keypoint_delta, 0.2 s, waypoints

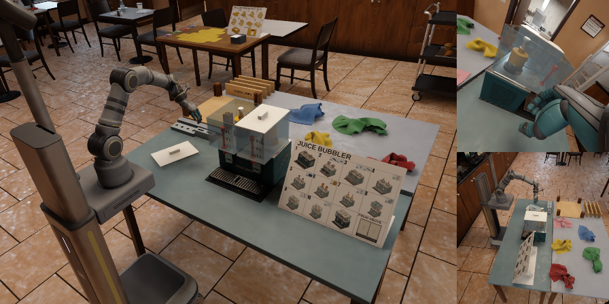R -206 770 1453, 19 97 13, 63 -2 -78, 25, tips 13 21 105, 17 58 105, 4 59 106. Base. Camera 1005, -4 55 83, 100 7 0

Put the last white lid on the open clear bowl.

R484543511499500499497501498t500500500i500500500m500500500 B500500500
